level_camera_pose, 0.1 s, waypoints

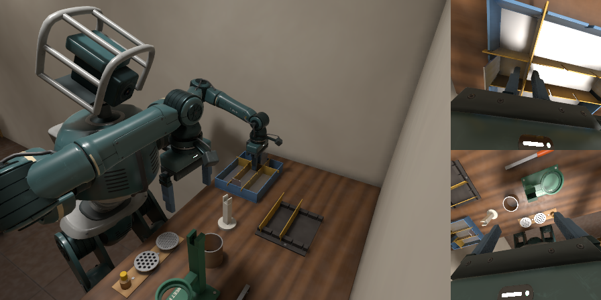R -79 434 538, 0 100 0, -60 0 -80, 110. L 136 708 1058, 0 100 0, -53 0 -85, 25. Base. Camera 741, 0 51 86, 100 -1 0
R480608384500600500440500420110 L534677515500600500447500415025 B500500500

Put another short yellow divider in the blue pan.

R480609384 L534675515499600500447499415025
